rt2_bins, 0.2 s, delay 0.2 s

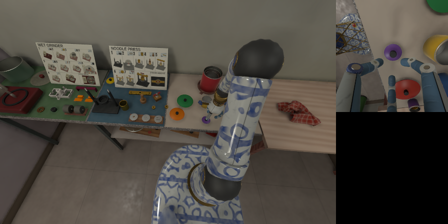R 452 -78 78, 2 -1 -100, 77 -63 2, 45, tips 0 -31 147, 27 15 146, -27 15 146. Base. Head 5 58. Camera 9 157 795, 53 5 -85, 9 -100 0

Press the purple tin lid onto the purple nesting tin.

0 128 128 127 128 128 128 173 128 128 128 128 128 128 128 128 128 128 128 128 128 128
